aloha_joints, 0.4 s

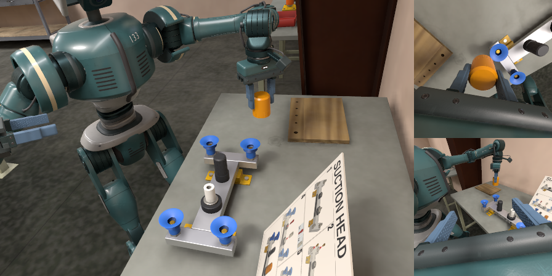R joints 2 50 37 120 -42 91 -53, 303 -274 1187, 11 98 -18, 98 -7 20, 110. L joints 92 47 -77 101 -86 104 34, 459 220 1071, -1 0 -100, -34 -94 0, 48. Torso joints 419. Base. Camera 984 -350 1500, -67 48 -57, 64 75 -13
[1.605, 0.824, -1.347, 1.757, -1.494, 1.819, 0.595, 0.43, 0.036, 0.881, 0.647, 2.092, -0.736, 1.581, -0.917, 1.00, 0.419, 0.000, 0.000, 0.000]

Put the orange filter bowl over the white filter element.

[1.663, 0.531, -1.436, 1.620, -1.479, 1.756, 0.623, 0.36, 0.039, 0.884, 0.647, 2.091, -0.733, 1.580, -0.914, 1.00, 0.417, 0.000, 0.000, 0.000]
